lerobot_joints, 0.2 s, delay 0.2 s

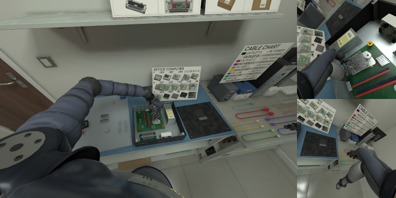R joints 82 101 -73 129 -101 64 -149, 410 -409 374, 0 0 -100, 100 0 0, 96, tips 15 -12 123, 21 106 124, 4 106 125, -13 107 122, -28 104 102. L joints 70 35 -103 78 85 -38 -16, 551 142 63, -9 17 -98, -50 84 19, 11, tips 17 -33 124, 23 -60 124, 6 -59 125, -10 -43 56, -22 -42 51. Torso joints 819. Base. Camera 122 28 727, 60 24 -76, 37 -93 0
{"right_j1.pos": 82.5, "right_j2.pos": 101.4, "right_j3.pos": -73.0, "right_j4.pos": 128.9, "right_j5.pos": -101.2, "right_j6.pos": 64.1, "right_j7.pos": -148.6, "right_grip.pos": 100, "right_thumb_x.pos": 15.0, "right_thumb_y.pos": -12.0, "right_thumb_z.pos": 123.1, "right_index_x.pos": 21.1, "right_index_y.pos": 105.6, "right_index_z.pos": 124.2, "right_middle_x.pos": 4.0, "right_middle_y.pos": 106.3, "right_middle_z.pos": 125.3, "right_ring_x.pos": -12.5, "right_ring_y.pos": 106.7, "right_ring_z.pos": 121.6, "right_little_x.pos": -28.2, "right_little_y.pos": 104.4, "right_little_z.pos": 102.2, "left_j1.pos": 69.9, "left_j2.pos": 34.9, "left_j3.pos": -103.1, "left_j4.pos": 78.4, "left_j5.pos": 84.8, "left_j6.pos": -37.7, "left_j7.pos": -15.8, "left_grip.pos": 12, "left_thumb_x.pos": 16.7, "left_thumb_y.pos": -33.4, "left_thumb_z.pos": 124.0, "left_index_x.pos": 23.0, "left_index_y.pos": -60.0, "left_index_z.pos": 124.4, "left_middle_x.pos": 6.1, "left_middle_y.pos": -59.4, "left_middle_z.pos": 124.6, "left_ring_x.pos": -10.0, "left_ring_y.pos": -43.1, "left_ring_z.pos": 56.0, "left_little_x.pos": -21.8, "left_little_y.pos": -42.2, "left_little_z.pos": 50.6, "t1.pos": 819.3, "forward.pos": 0.0, "left.pos": 0.0, "turn_left.pos": 0.0}

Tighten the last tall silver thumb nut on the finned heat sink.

{"right_j1.pos": 82.5, "right_j2.pos": 101.4, "right_j3.pos": -73.0, "right_j4.pos": 129.0, "right_j5.pos": -101.1, "right_j6.pos": 64.2, "right_j7.pos": -148.6, "right_grip.pos": 100, "right_thumb_x.pos": 14.9, "right_thumb_y.pos": -12.0, "right_thumb_z.pos": 123.1, "right_index_x.pos": 21.1, "right_index_y.pos": 105.6, "right_index_z.pos": 124.3, "right_middle_x.pos": 3.9, "right_middle_y.pos": 106.3, "right_middle_z.pos": 125.3, "right_ring_x.pos": -12.6, "right_ring_y.pos": 106.7, "right_ring_z.pos": 121.6, "right_little_x.pos": -28.2, "right_little_y.pos": 104.3, "right_little_z.pos": 102.2, "left_j1.pos": 63.3, "left_j2.pos": 35.8, "left_j3.pos": -93.0, "left_j4.pos": 82.6, "left_j5.pos": 62.3, "left_j6.pos": -45.7, "left_j7.pos": 17.7, "left_grip.pos": 20, "left_thumb_x.pos": 16.8, "left_thumb_y.pos": -29.2, "left_thumb_z.pos": 124.4, "left_index_x.pos": 23.2, "left_index_y.pos": -64.8, "left_index_z.pos": 124.7, "left_middle_x.pos": 6.4, "left_middle_y.pos": -64.3, "left_middle_z.pos": 124.9, "left_ring_x.pos": -10.0, "left_ring_y.pos": -41.8, "left_ring_z.pos": 56.1, "left_little_x.pos": -21.1, "left_little_y.pos": -41.4, "left_little_z.pos": 51.3, "t1.pos": 818.9, "forward.pos": 0.0, "left.pos": 0.0, "turn_left.pos": 0.0}
